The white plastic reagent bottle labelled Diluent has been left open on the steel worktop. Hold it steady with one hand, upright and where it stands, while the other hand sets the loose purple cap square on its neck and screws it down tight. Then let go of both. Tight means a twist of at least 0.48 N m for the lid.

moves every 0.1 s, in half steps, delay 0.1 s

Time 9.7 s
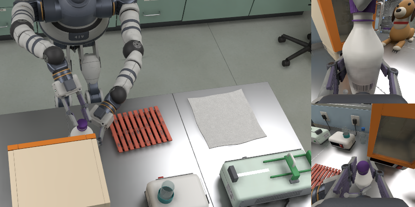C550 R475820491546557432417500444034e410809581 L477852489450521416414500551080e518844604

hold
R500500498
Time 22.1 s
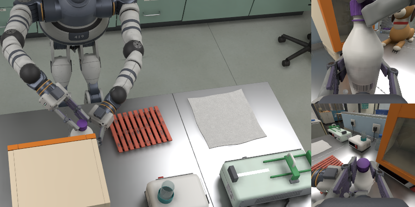C550 R474824491576544451446500416035e402819577 L477852489450520416414500551080e518844604

R502500502500528502500
R504500504500544500500e462460514
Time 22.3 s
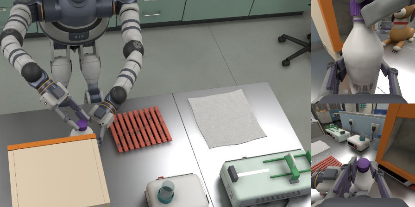C550 R474824491571544445439500421035e398817577 L477852489450520416414499551080e518844604

R504502504500554500500
R505502507500560500500
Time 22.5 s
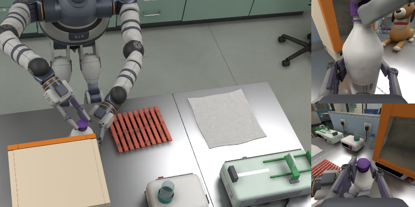C550 R474824492560544433426500433035e396812580 L477852489450520416414499551080e519844604

R505504505500562500500e545436531
R505504505500562500500
